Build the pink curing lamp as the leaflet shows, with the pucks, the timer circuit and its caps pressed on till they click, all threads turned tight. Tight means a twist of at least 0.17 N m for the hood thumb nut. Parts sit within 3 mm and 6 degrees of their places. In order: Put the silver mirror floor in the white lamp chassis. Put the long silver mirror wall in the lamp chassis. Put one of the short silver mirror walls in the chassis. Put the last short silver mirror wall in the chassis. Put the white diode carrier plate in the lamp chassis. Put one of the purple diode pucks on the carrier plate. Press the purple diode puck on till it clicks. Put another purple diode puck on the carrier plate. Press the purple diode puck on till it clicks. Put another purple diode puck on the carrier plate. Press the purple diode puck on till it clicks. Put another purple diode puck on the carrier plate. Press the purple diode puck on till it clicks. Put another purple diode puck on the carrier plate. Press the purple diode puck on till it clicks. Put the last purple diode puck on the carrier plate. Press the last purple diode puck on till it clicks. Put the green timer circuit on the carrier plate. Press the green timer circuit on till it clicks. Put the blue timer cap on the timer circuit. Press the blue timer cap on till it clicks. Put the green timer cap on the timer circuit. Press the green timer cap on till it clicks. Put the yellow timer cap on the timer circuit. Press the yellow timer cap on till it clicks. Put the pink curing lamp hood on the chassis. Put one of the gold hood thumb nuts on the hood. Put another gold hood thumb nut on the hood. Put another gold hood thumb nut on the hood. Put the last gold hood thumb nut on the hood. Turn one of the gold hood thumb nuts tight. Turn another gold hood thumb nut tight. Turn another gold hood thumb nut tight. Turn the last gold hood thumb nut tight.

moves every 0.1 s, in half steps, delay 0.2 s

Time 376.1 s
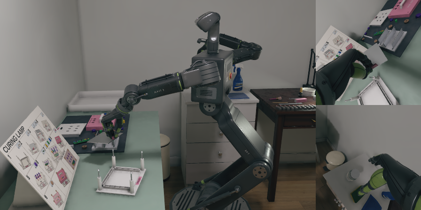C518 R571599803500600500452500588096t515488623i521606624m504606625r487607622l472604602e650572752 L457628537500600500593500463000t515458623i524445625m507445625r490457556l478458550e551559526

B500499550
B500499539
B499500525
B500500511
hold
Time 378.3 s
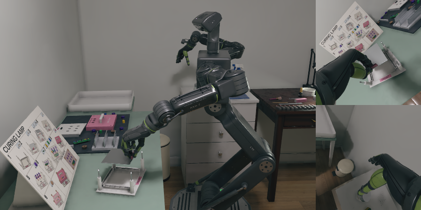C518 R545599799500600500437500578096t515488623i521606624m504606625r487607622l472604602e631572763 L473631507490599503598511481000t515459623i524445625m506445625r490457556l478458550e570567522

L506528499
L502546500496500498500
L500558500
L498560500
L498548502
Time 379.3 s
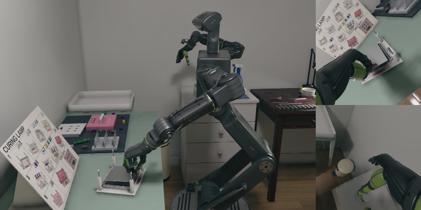C518 R544599799500600500437500578096t515488623i521606624m504606625r487607622l472604602e631572763 L475649506492600497598507480000t515459623i524445625m506445625r490457556l478458550e566571521

hold
L498500500
L498502500
L496506502
L498510502t509452464m498529479
L498512502
L498510502
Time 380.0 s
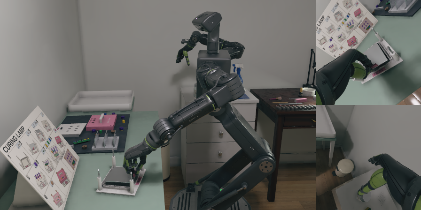C518 R545599799500600500437500578096t515488623i521606624m504606625r487607622l472604602e631572763 L474651506492600497598507480000t515459623i524445625m506445625r490457556l478458550e565571520

L498506502
hold
hold
L498500504502500502500
L495504506
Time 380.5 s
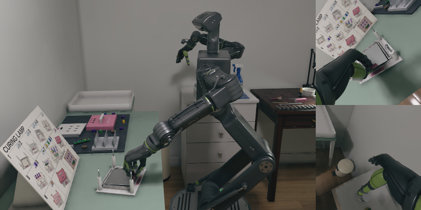C518 R544599799500600500437500578096t515488623i521606624m504606625r487607622l472604602e631572763 L474653506492600497598507480000t515459623i524445625m506445625r490457556l478458550e565572520

L498508504504500502500
L498510500508500505500
L500510498508500505500
L500510500506500505500
L500508500
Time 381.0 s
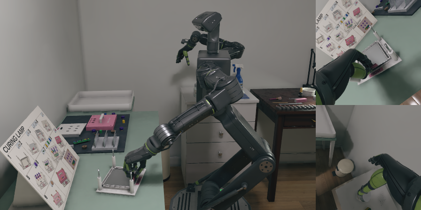C518 R544599799500600500437500578096t515488623i521606624m504606625r487607622l472604602e631572763 L474655507489599501597511481000t515459623i524445625m506445625r490457556l478458550e565575520

L500504500t506461477i494524488m499523486
L500502502t502485495i498508497m500508496
Lt500501500i500499500m500499500
Lt500503500i500497500m500497500
Lt500504500i500495500m499495500
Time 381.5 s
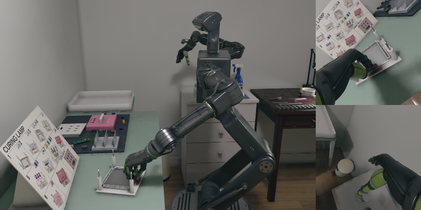C518 R545599799500600500437500578096t515488623i521606624m504606625r487607622l472604602e631572763 L474656507487599503597513481001t515460624i524445625m506444625r490457556l478458550e565576520

Lt500507500i500494500m500494500r500502504l500501504
Lt500508500r500501504l500501503
Lt500508500i500498500m501499500r500502507l501502506
L498496500t500506501l500500503
L498480500498500496500t500504501i500501500r500500504l500499503
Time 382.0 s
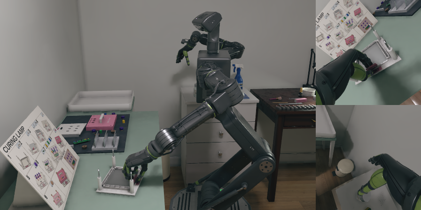C518 R545599799500600500437500578096t515488623i521606624m504606625r487607622l472604602e631572763 L474656507488599503597513481015t515467624i524437626m506437625r490459559l478459554e565576520

L498460500499500494500t500500501r500500502l500500502
L496440502499500492500t500497500r500500502
L496428504499500490500
L496426504497500490500r500500501l501500501
L498430502497500492500r500500501l501500501
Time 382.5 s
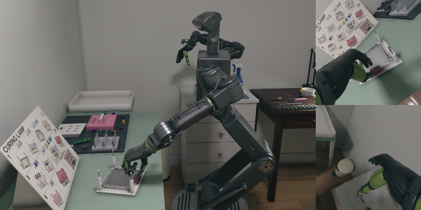C518 R544599799500600500437500578096t515488623i521606624m504606625r487607622l472604602e631572763 L474647506493600502598508481017t515470625i524438626m506438625r490460565l478460558e566570521

L498444502499500494500
L496460502501500494500l500501501
L496478502
hold
L498498500
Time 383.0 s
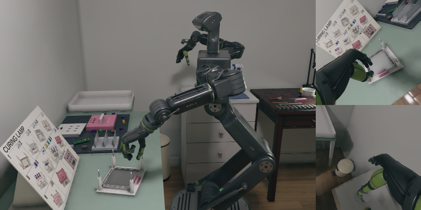C518 R545599799500600500437500578096t515488623i521606624m504606625r487607622l472604602e631572763 L474632507500600500598501481016t515469624i524438626m507438625r490460566l478461559e567567521

hold
hold
L498498502
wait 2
L486500527500498500500t500502500i500497500m500497500
L473500554500496500500
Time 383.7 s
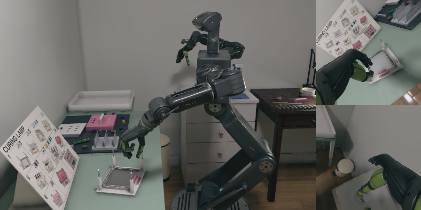C518 R545599799500600500437500578096t515488623i521606624m504606625r487607622l472604602e631572763 L474632507500600501598500481016t515469624i524438626m507438625r490460566l478461560e567567521

L461498579498494500500
L452498594500494500500
L447500604500494500500
L447500608500492500500
L446500610500492500500
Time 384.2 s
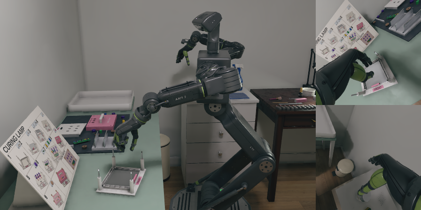C518 R544599799500600500437500578096t515488623i521606624m504606625r487607622l472604602e631572763 L464632528500600500599500486021t515471624i524435626m507435625r490460566l478461560e561565521

L444500610500492500500
L444500610502492500500
L444500610502492500500
L444500610500492500500
L444500610500492500500
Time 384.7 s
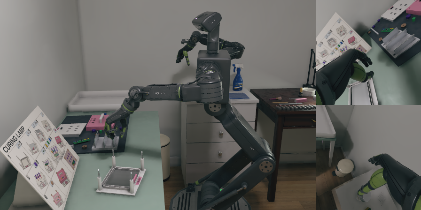C518 R545599799500600500437500578096t515488623i521606624m504606625r487607622l472604602e631572763 L450632558500600501600500493021t515471624i524435626m507435625r490460566l478461560e542578521

L445500608500492500500e398566545
L447500604500492500500e403556554
L454504594500492500500e413540557
L463512577500494500500e431532552
L478524546
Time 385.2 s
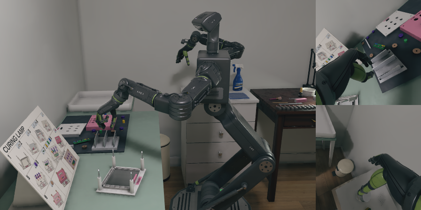C518 R544599800500600500437500578096t515488623i521606624m504606625r487607622l472604602e631572763 L436632587500600501600500501021t515471624i524435626m507435625r490460566l478461560e516595534

L490532519
L498522504
L500508500500500500500
hold
hold
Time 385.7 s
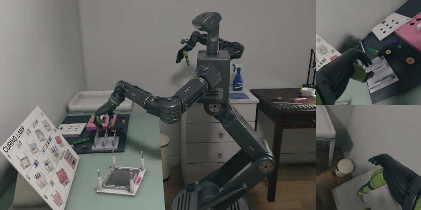C518 R544599800500600500437500578096t515488623i521606624m504606625r487607622l472604602e631572763 L433637594500600501600500502021t515471624i524435626m507435625r490460566l478461560e511599539

L500500498
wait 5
L502500498
hold
hold
hold
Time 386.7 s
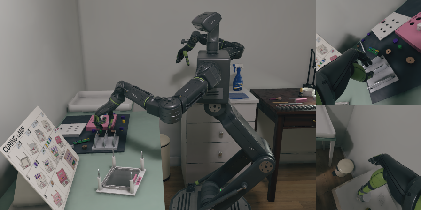C518 R544599800500600500437500578096t515488623i521606624m504606625r487607622l472604602e631572763 L433638594500600500600500502021t515471624i524435626m507435625r490460566l478461560e511599539

L499518492
L499538486500498500500
L499540488
L498532496
L498526500
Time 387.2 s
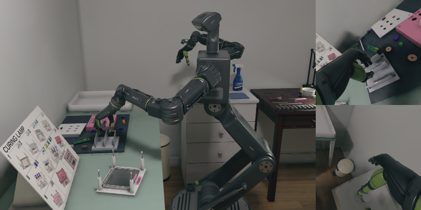C518 R544599800500600500437500578096t515488623i521606624m504606625r487607622l472604602e631572763 L433644592500600500600500503021t515471624i524435626m507435625r490460566l478461560e513601538

L500524500
L500514500
hold
hold
Lt500494500i500506500m500505500
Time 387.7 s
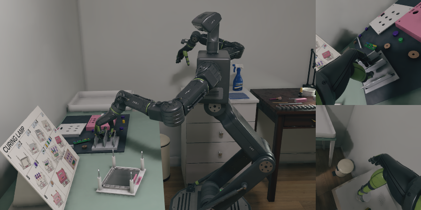C518 R544599800500600500437500578096t515488623i521606624m504606625r487607622l472604602e631572763 L433649592500600501600500503021t515471624i524435626m507435625r490460566l478461560e513602538

hold
Li500506500m500505500
Lt500495500i500506500m500505500
Lt500496500i500506500m500505500
Lt500496500i500507500m500505500
Lt500495500m500505500
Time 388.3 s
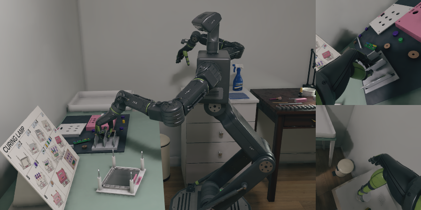C518 R544599800500600500437500578096t515488623i521606624m504606625r487607622l472604602e631572763 L433649592500600501600500503004t515463625i524444626m507443625r490460566l478461560e513602538

Lt500500499i499502499m500505500
L500500498t503477490i496513494m499509494r500500499l501500499
Lt507457474i493523488m498518487r500500497l501500497
Lt510446457i491530482m497525481
L500494500t510448459m498524483r500500497l501500497
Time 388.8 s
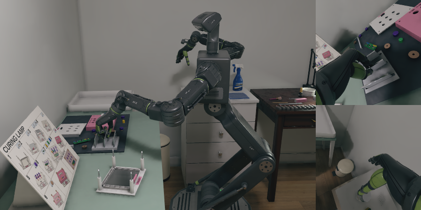C518 R544599800500600500437500578096t515488623i521606624m504606625r487607622l472604602e631572763 L433649592500600501600500503000t515461624i524448626m506448624r490460565l479461559e513602538

L500486500r500500497l501499497
L500472500
L502458500i491531481m498525482r500500497l500500498
L502442500l500500498
L500432498r500499497l500500498
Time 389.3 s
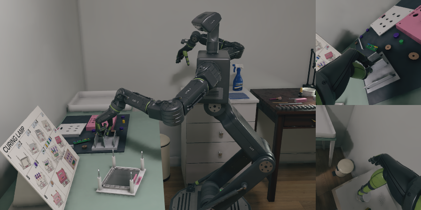C518 R544599800500600500437500578096t515488623i521606624m504606625r487607622l472604602e631572763 L433643592500600501600500503000t515459623i524448626m506447624r490460561l479460554e513601538

L498432500
L500436500t510450460i491531481r500499498l500499499
L500448500
L500462500
L500480500r500499499l500499499e496486500
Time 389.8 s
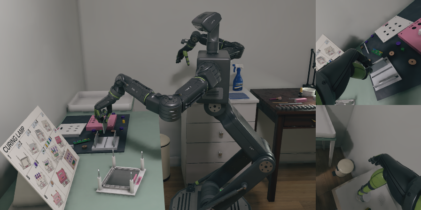C518 R544599800500600500437500578096t515488623i521606624m504606625r487607622l472604602e631572763 L433626592500600500600500503000t515459623i524448626m506447624r490459557l478460552e510596538

hold
L498498498
Lt510450461r499499499
hold
hold
L505500468500502502500
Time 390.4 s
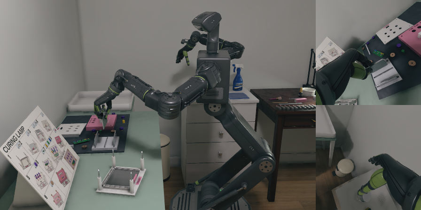C518 R544599800500600500437500578096t515488623i521606624m504606625r487607622l472604602e631572763 L433624592500600500600500503000t515459623i524448626m506447624r490457556l478459551e510594538

L512500435500504502500
L518498405502508502500
L522498389502510502500
L525498378500508504500
L525498374500508504500
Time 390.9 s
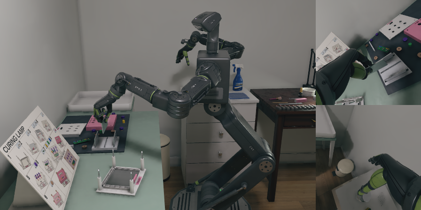C518 R544599800500600500437500578096t515488623i521606624m504606625r487607622l472604602e631572763 L436624573498600501600502497000t515459623i524448626m506447624r490457556l478458551e524589529

L523498372502510504500
L523498372502510504500
L523498374500510504500
L523500376500510502500
L520500387500510502500
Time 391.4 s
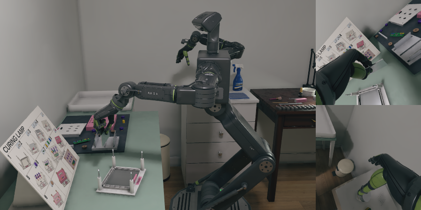C518 R545599799500600500437500578096t515488623i521606624m504606625r487607622l472604602e631572763 L442624538495600502599506489000t515459623i524448626m506447624r490457556l478458551e544576521

L516500403500508504500
L512506431500506502500
L508510459
L502508482
hold
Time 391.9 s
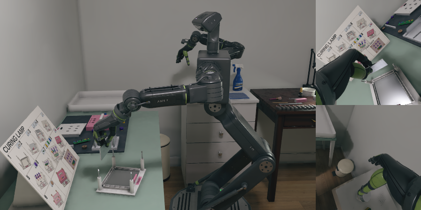C518 R545599799500600500437500578096t515488623i521606624m504606625r487607622l472604602e631572763 L446625514493600503598508482000t515459623i524448626m506447624r490457556l478458551e547574521

hold
hold
hold
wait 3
L498498504
L498498504500502500500
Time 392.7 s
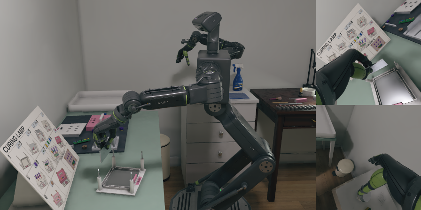C518 R544599799500600500437500578096t515488623i521606624m504606625r487607622l472604602e631572763 L446626514493600503598508482000t515459623i524448626m506447624r490457556l478458551e547574521

hold
hold
L498506504494500501500
L497518506490500503500
L498536504
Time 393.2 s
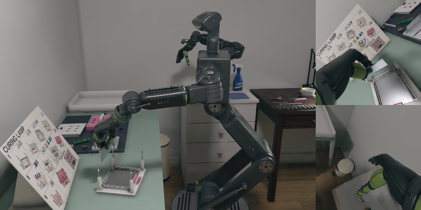C518 R544599799500600500437500578096t515488623i521606624m504606625r487607622l472604602e631572763 L446626514492600501598508481000t515459623i524448626m506447624r490457556l478458551e547574521

L498552502
L498562500
L496560500t509450462m498525483
L498546500498500500500
L500532502
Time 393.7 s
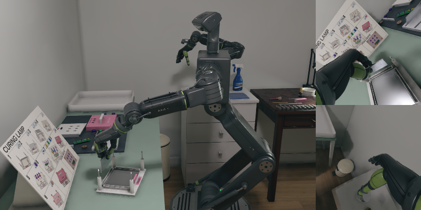C518 R544599799500600500437500578096t515488623i521606624m504606625r487607622l472604602e631572763 L446640515491600499598508481000t515459623i524448626m506447624r490457556l478458551e545576521

L500516502
hold
hold
L498498502
hold
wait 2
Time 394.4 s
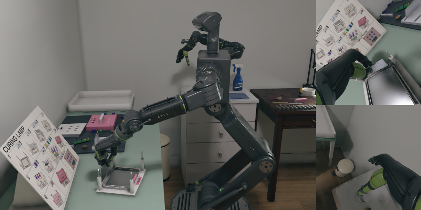C518 R544599799500600500437500578096t515488623i521606624m504606625r487607622l472604602e631572763 L446645515491600498598508481000t514459623i524448626m506447625r490457556l478458551e544577521

L500500500
L502502498500498500500
Li490531480m498526481
hold
L498502502
L498508502
L498510502
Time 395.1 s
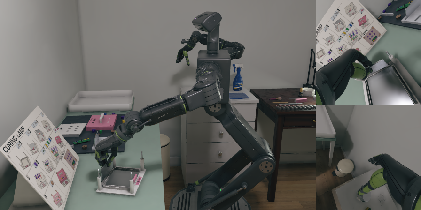C518 R544599799500600500437500578096t515488623i521606624m504606625r487607622l472604602e631572763 L447645514491600498598508482000t514459623i524448626m506447625r490457556l478458551e545577521

L498508502
L498504500
L500502500
hold
hold
